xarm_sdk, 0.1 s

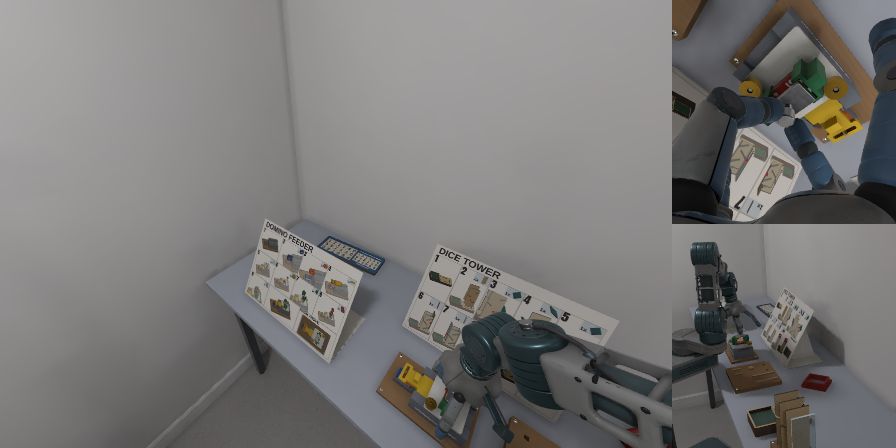R 340 -5 135, 14 -6 -99, 38 93 0, 8, tips 0 -13 156, 97 0 156, 0 14 156, -97 0 156. Base. Camera 24 188 772, 78 23 -58, 29 -96 0
arm.set_servo_cartesian([339.7, -5.2, 135.0, -179.8, 9.1, 157.9])
arm.set_gripper_position(44)
arm.move_thumb(0.0, -13.0, 156.2)
arm.move_index(97.3, 0.0, 155.5)
arm.move_middle(0.0, 14.2, 156.4)
arm.move_ring(-97.4, 0.0, 155.6)
base.move(0.0, 0.0, 0.0)

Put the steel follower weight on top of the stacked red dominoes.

arm.set_servo_cartesian([339.5, -4.8, 131.9, -179.8, 9.1, 158.0])
arm.set_gripper_position(0)
arm.move_thumb(0.0, -0.7, 149.9)
arm.move_index(97.4, 0.0, 155.5)
arm.move_middle(0.0, -6.6, 143.5)
arm.move_ring(-97.1, 0.0, 155.8)
